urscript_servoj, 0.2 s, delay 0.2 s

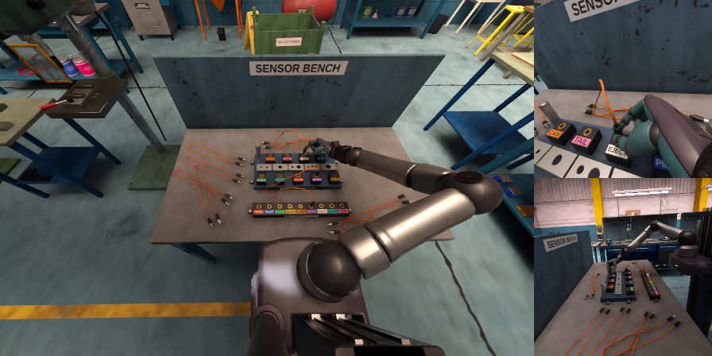R joints 65 74 56 95 30 20 -60, 597 -42 89, 7 75 -66, 99 1 11, 1, tips 17 35 124, 18 58 126, 7 45 63, -10 43 56, -22 42 51. Torso joints 752. Base. Head 0 57. Camera 11 152 764, 54 0 -84, 0 -100 0
servoj([1.1390, 1.2961, 0.9689, 1.6626, 0.5197, 0.3573, -1.0394])
rq_move(251)
set_thumb([0.017, 0.035, 0.124])
set_index([0.018, 0.058, 0.126])
set_middle([0.007, 0.045, 0.063])
set_ring([-0.010, 0.043, 0.056])
set_little([-0.022, 0.042, 0.051])
set_torso([0.752])
set_base([0.000, 0.000, 0.0000])
set_head([0.0000, 1.0002])

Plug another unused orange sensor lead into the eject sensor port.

servoj([1.1982, 1.4092, 1.0307, 1.6829, 0.4841, 0.3030, -1.1606])
rq_move(255)
set_thumb([0.017, 0.062, 0.112])
set_index([0.021, 0.031, 0.113])
set_base([0.000, 0.000, 0.0001])
